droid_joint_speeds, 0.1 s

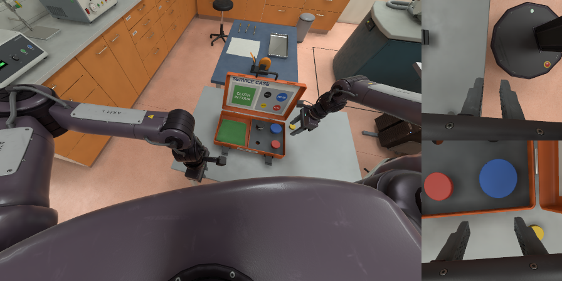R joints 86 77 -114 78 -57 16 27, 436 -505 884, 9 20 -98, 91 -41 0, 60. L joints 84 20 -103 124 -70 -11 76, 271 -13 946, -7 -16 -98, -91 43 -1, 22. Torso joints 808. Base. Head -10 62. Camera 119 -15 1500, 46 -8 -88, -17 -98 0

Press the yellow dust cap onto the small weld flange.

[-0.19, -0.32, -0.08, -1.00, 0.33, 0.64, 0.50, 0.45, 0.03, 0.00, 0.03, 0.02, -0.03, 0.03, 0.03, 0.80, -0.015, 0.000, 0.000, 0.00, 0.00, 0.00]
